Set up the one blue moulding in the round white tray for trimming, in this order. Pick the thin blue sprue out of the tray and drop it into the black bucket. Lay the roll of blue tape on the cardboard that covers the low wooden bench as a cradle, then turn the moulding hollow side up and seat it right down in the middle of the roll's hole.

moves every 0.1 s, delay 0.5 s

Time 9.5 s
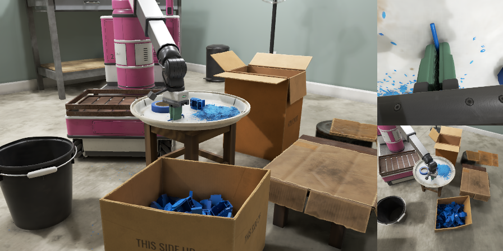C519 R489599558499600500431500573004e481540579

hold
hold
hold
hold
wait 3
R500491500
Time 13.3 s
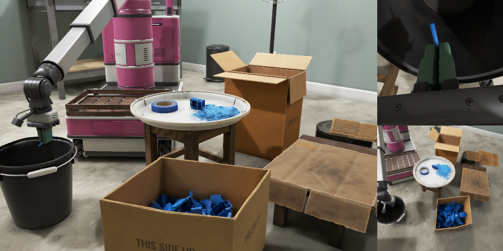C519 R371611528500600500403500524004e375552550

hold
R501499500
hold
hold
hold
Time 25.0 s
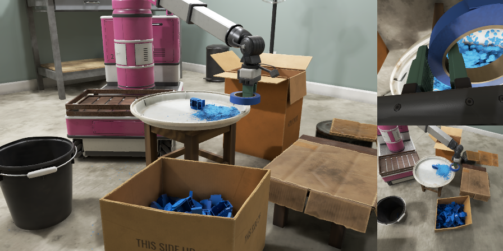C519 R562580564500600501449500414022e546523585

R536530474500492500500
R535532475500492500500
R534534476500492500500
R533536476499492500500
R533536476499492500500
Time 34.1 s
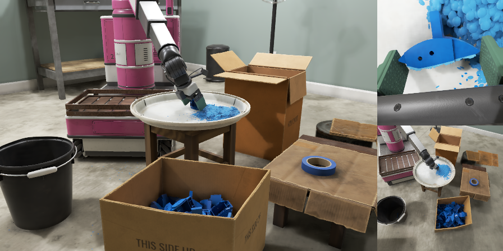C519 R509595591540587530560500420094e481542597

R500498500500500500490
R500499500500500500490
R500499500500500500490
hold
hold
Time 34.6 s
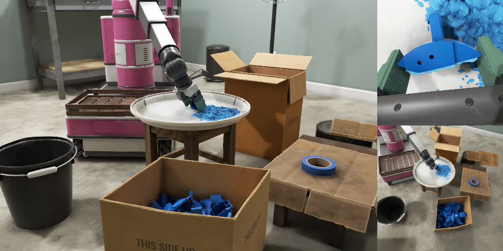C519 R509596591540587530559500420083e481542598

hold
hold
hold
hold
hold
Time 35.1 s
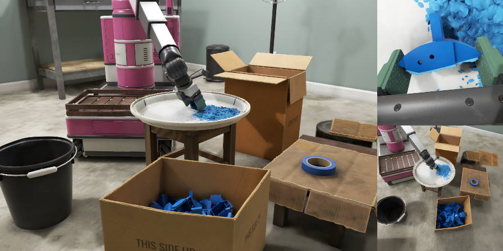C519 R509596591540587530559500420083e481542598

hold
hold
hold
hold
hold
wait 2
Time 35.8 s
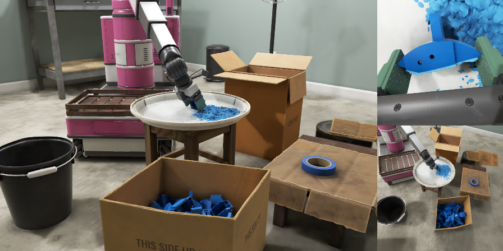C519 R509596591540587530559500420083e481542598

hold
hold
hold
hold
hold
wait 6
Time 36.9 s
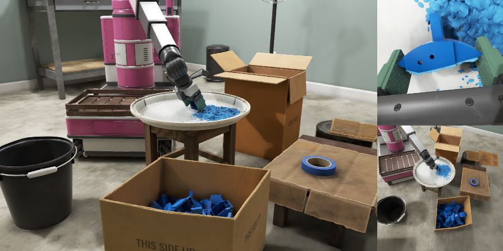C519 R509596591540587530559500420083e481542598

R499492500
R500483499
R504472496499499501500
R511466492496497502500
R522468484492495503500
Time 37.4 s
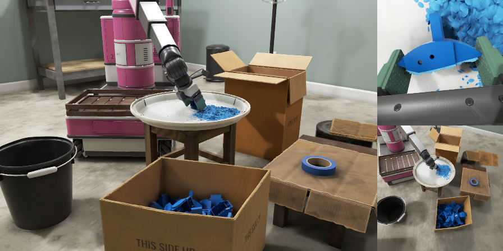C519 R509596591540587530559500420083e481542598

R532474476488493504500
R538480471486491505500
R540484470485491505500
R540487470484491505500
R540486470484491505500
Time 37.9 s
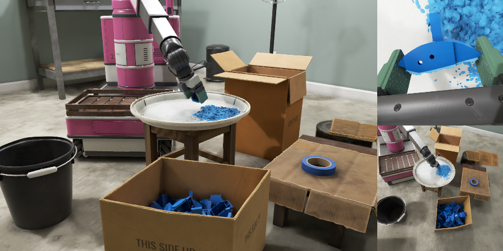C519 R511585589538588528561499421083e484532597

R540488470485492505500
R539490470485492506500
R539494470485491506500
R538498471485491505500
R538501471484491505500
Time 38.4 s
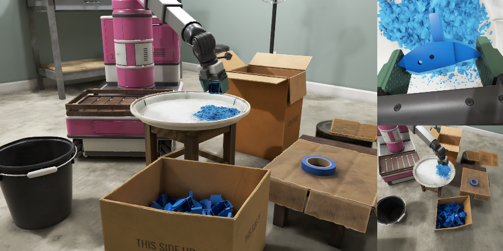C519 R531575575526596509573486433083e507519591

R537504472484491505500
R537508472485491505500
R536511472485491505500
R536515473485492506500
R535519474485492506500
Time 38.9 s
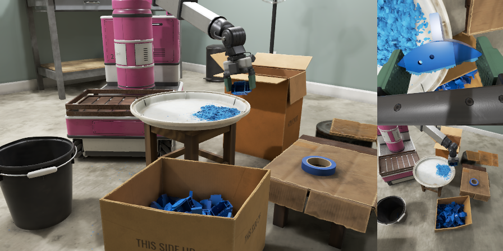C519 R553571559516598485585478452083e532516586

R535522474484491505500
R534524474484491505500
R535526474485491506500
R534528475485491506500
R534527475485491505500
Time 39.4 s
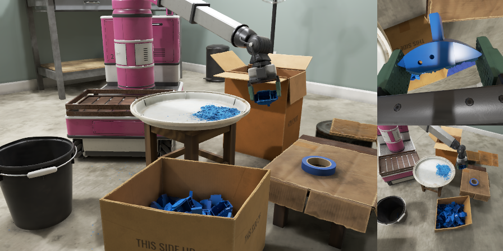C519 R573576544511591460594477473083e553525582

R535527475485491505500
R535527475485491505500
R534526475485491505500
R530525478486492505500
R525521483487493505500
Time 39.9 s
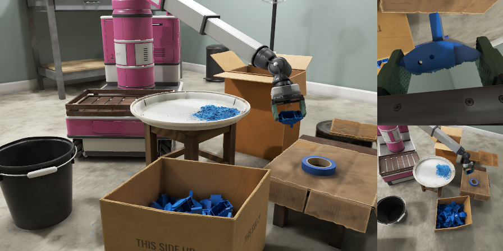C519 R593591529510577437599483496083e572544578

R515515490490494503500
R505510497494496502500
R500504500
hold
hold
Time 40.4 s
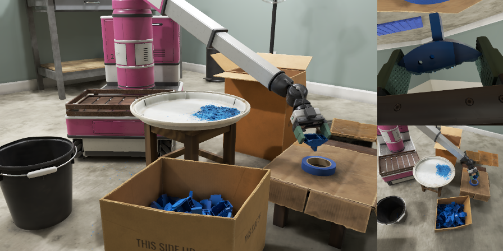C519 R611606516515558420599495515083e588568572

hold
hold
R499498499
hold
R499498499
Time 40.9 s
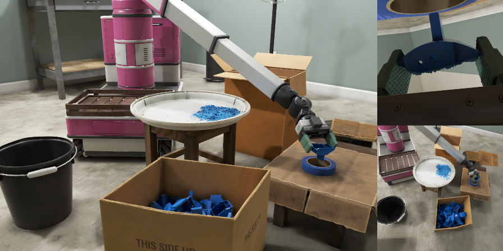C519 R616612514518550416598500521083e591576572

hold
hold
hold
hold
hold
